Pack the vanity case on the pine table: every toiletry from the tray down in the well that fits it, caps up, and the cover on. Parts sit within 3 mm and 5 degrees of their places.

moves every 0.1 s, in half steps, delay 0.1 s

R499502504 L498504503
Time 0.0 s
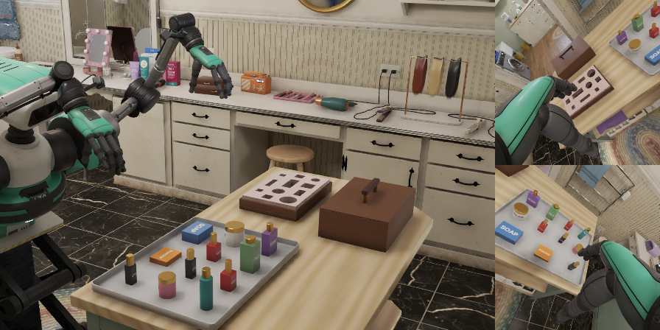C519 R417610577500600500584500445096t515488623i521606624m504606625r487607622l472604602e339587538 L471589686499600500417499555096t515512623i521394624m504394625r487393622l472396602e414607744

R500500503
Li501500500r500511501l500502501
Li502500500m501500500r500542494l502524507
Li502500500m502500500r502563467l506554496
Lr503549448l507560467
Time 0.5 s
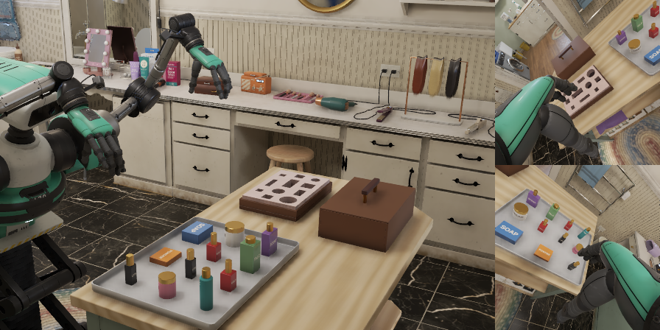C519 R417610577500600500584500445096t515488623i521606624m504606625r487607622l472604602e338587537 L470589686499600500417499555096t515512623i522395624m504394625r487412622l472404606e414607744

Ll504536455
Ll501509467
Lr500500496l500499488
Lr500499495l501499495
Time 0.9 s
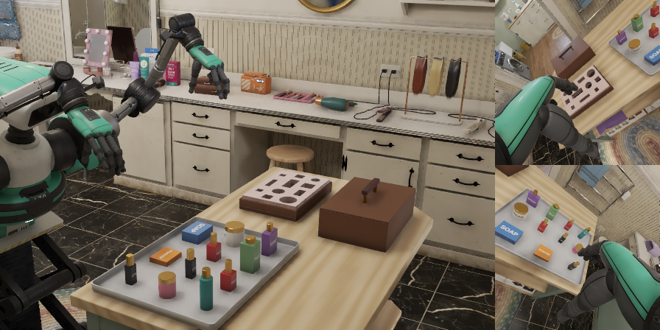C519 R417610577500600500584500445096t515488623i521606624m504606625r487607622l472604602e338587537 L470589686499600500417499555096t515512623i523394624m506394625r490461571l478462565e414607744

R498494506 L497496508l501499496
R495478507498500499500e492512480 L496480509498500499500l501500498e482446497
R495458507e495502479 L493462510l500500499e474424502
R495444507e491488484 L490446510e469404503
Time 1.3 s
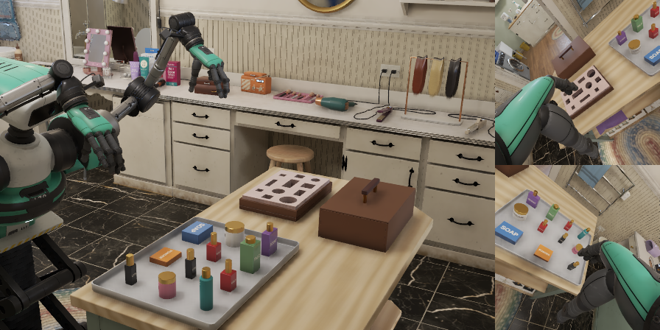C519 R416608577500600500584500445096t515488623i521606624m504606625r487607622l472604602e339587537 L470588686499600500417500555096t515512623i523394624m506394625r490460566l479461560e413605744

R495444507e489482488 L493446510e471398497
R499450504e485480490 L500450507e473402496
R504456501e481478489 L502458504e476408496
R504462501e478480490 L502464504e478414497
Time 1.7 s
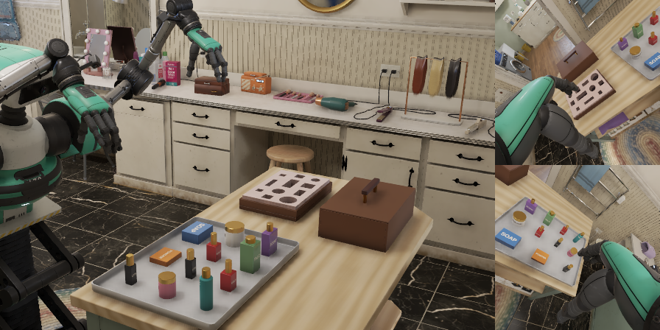C519 R415595578500600499584499445096t515488623i521606624m504606625r487607622l472604602e341579539 L469574687500600500417500555096t515512623i523394624m506394625r490460566l479461560e408587746

R503462502e479480488 L502464504e480414493
R502466504e479482488 L502466504e483416493
R503476502e479486485 L502476504e486424495
R504492501e481502482 L505492503500500500500e490444493
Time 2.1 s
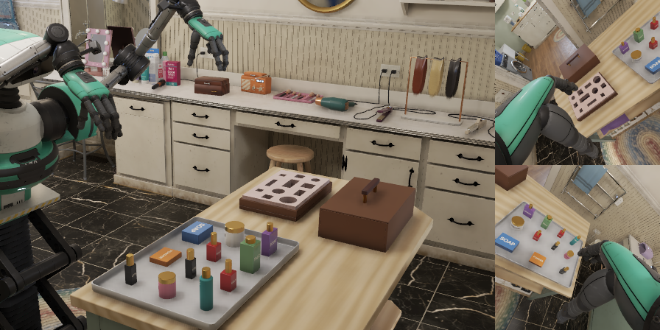C519 R416588577500600499584499445096t515488623i521606624m504606625r487607622l472604602e341574540 L470567686500600500417500555096t515512623i523394624m506394625r490460566l479461560e406579747

R504502501
hold
hold
R499496504500500500500
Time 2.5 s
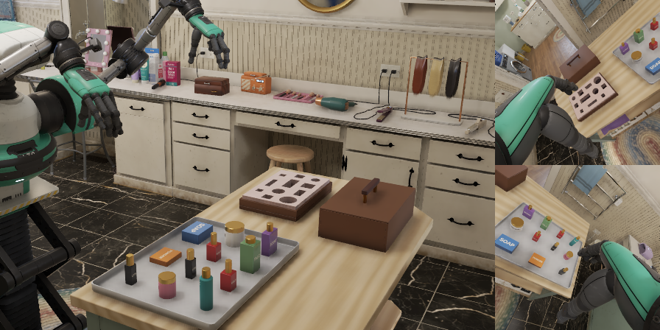C519 R417588577500600500584500445096t515488623i521606624m504606625r487607622l472604602e341573540 L471567686499600500417499556096t515512623i523394624m506394625r490460566l479461560e405576748

R498498506
B503502499
B508505498
B515510496
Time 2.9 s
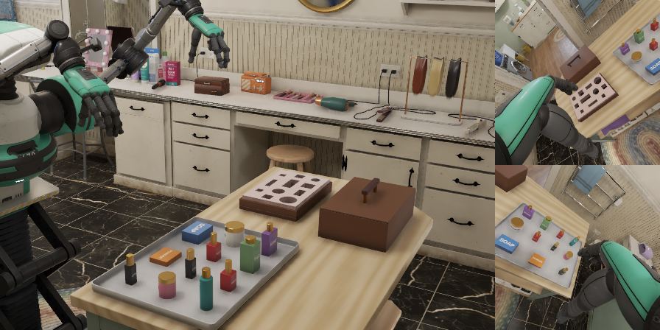C519 R416587577500600500584500445096t515488623i521606624m504606625r487607622l472604602e341573540 L471566686500600500417500556096t515512623i523394624m506394625r490460566l479461560e406576747

B521515495
B527520494
B533525495
B539528494
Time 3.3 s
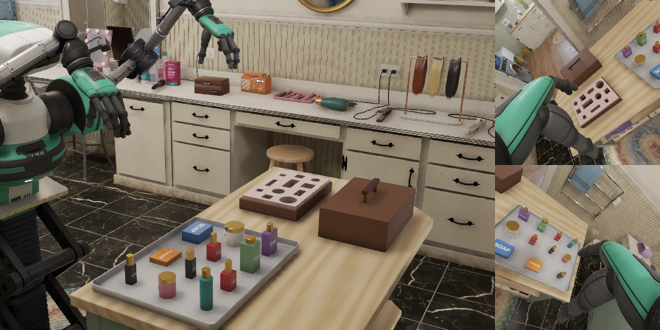C519 R423587575500600499582499443096t515488623i521606624m504606625r487607622l472604602e346573538 L480566682500600500418500558096t515512623i523394624m506394625r490460566l479461560e416575744

L507508490 B541527490
B541522486
B540520485
B538519486
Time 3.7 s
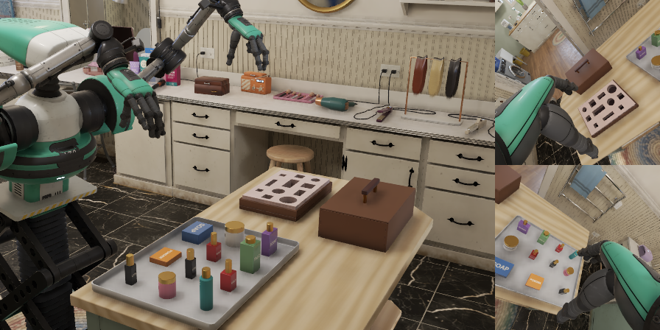C519 R443587574500600499581500442096t515488623i521606624m504606625r487607622l472604602e362575536 L502567681499600500419500559096t515512623i523394624m506394625r490460566l479461560e438573742

R495498504500500500500 B536519488
B533518490
B529517491
R503504495 B524515492
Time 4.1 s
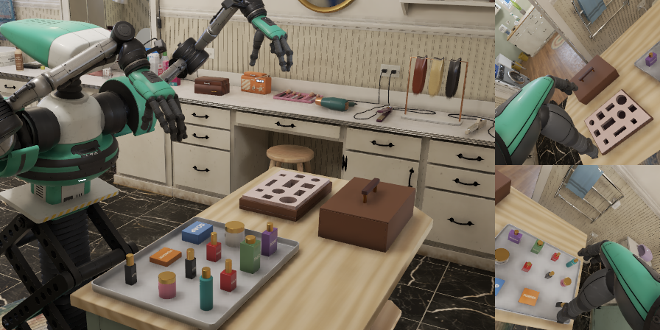C519 R456587568500600500579500439096t515488623i521606624m504606625r487607622l472604602e375575534 L518566673500600500421500562096t515512623i523394624m506394625r490460566l479461560e458572737

R496502495 B519511494
B512507496
hold
hold
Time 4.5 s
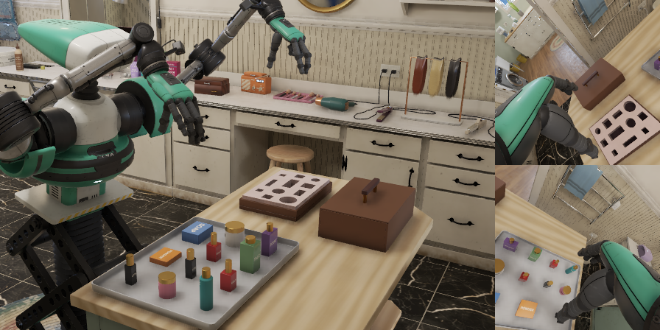C519 R465587565500600500578500437096t515488623i521606624m504606625r487607622l472604602e383575533 L529566668499600500422500563096t515512623i523394624m506394625r490460566l479461560e469572734

hold
hold
hold
hold
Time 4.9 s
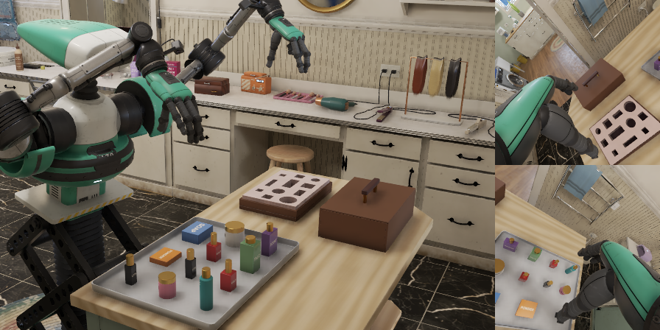C519 R464587565500600500578500437096t515488623i521606624m504606625r487607622l472604602e383575533 L528566669500600500423500563096t515512623i523394624m506394625r490460566l479461560e469572734

hold
hold
R492500490 L500494503500502500500
R486496478500502500500e477486498 L506490509500504500500
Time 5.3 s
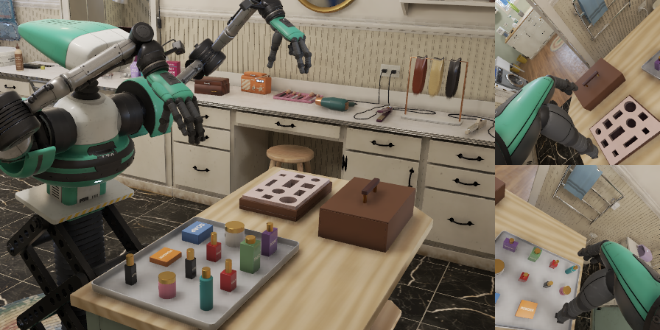C519 R464587565500600500578500437096t515488623i521606624m504606625r487607622l472604602e383575533 L528566669500600500423500563096t515512623i523394624m506394625r490460566l479461560e469573734

R471488461500504500500e457482495 L512504521500508500500
R459480447500506500500e445486491 L516526533501514498500
R449474437500506500500 L515560537500514500500
R446474433502506501500 L513588534500512500500
